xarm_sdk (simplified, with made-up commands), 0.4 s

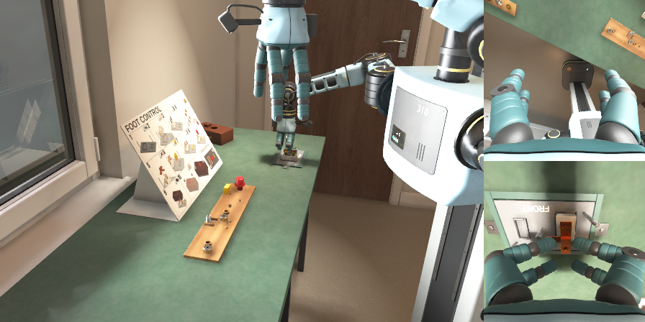R 224 -617 39, 0 0 -100, 38 92 0, 19, tips 19 -18 109, 19 18 109, -19 17 109, -19 -17 109. L 468 186 452, 0 0 -100, 0 -100 0, 112, tips 19 66 131, 19 -66 131, -19 -66 131, -19 66 131. Base. Camera 629 797 617, -16 -91 -39, -99 16 2
right.set_servo_cartesian([223.8, -616.8, 38.6, -179.8, -0.2, 157.5])
right.set_gripper_position(148)
right.move_thumb(18.6, -17.5, 108.8)
right.move_index(18.6, 18.1, 109.1)
right.move_middle(-18.6, 17.2, 108.6)
right.move_ring(-18.6, -17.4, 109.1)
left.set_servo_cartesian([468.3, 186.4, 452.2, -179.9, 0.1, 0.0])
left.set_gripper_position(850)
left.move_thumb(18.6, 66.1, 131.0)
left.move_index(18.6, -66.1, 131.0)
left.move_middle(-18.6, -66.1, 131.0)
left.move_ring(-18.6, 66.1, 131.0)
base.move(0.0, 0.0, 0.0)

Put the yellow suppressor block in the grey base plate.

right.set_servo_cartesian([223.7, -616.7, 68.0, -179.8, -0.2, 157.5])
right.set_gripper_position(142)
right.move_thumb(18.6, -18.2, 108.2)
right.move_index(18.6, 18.1, 108.9)
right.move_middle(-18.6, 16.5, 108.3)
right.move_ring(-18.6, -17.9, 109.5)
left.set_servo_cartesian([468.2, 186.3, 452.3, -180.0, 0.1, 0.0])
base.move(-0.2, 0.1, 0.0)
